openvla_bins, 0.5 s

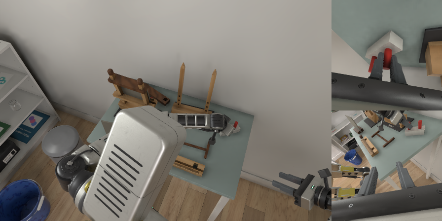R 408 248 834, -63 -17 75, 74 -44 52, 40. L 290 79 1125, 42 16 89, -70 -57 43, 15. Base. Camera 1006, -1 -59 -80

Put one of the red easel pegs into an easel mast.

126 125 130 128 128 128 1 127 110 104 127 127 127 1 128 128 128
